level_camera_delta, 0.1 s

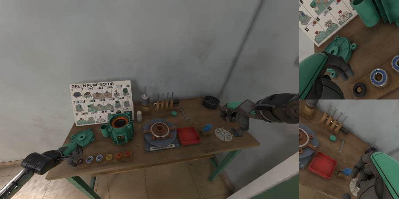R 277 316 260, 0 100 0, -3 0 100, 18, tips 17 24 107, 17 70 108, 6 44 74, -10 41 66, -22 39 59. L -376 580 275, 0 100 1, 16 1 -99, 44, tips 15 -17 124, 24 -76 125, 6 -76 126, -10 -40 66, -21 -40 59. Base. Camera 631, 0 59 80, 100 1 0

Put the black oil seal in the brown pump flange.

R500500500500500500501t500499500i500500500m500500500r500500499l500500499 L501524499500500500500t500500500r500500499l499500499
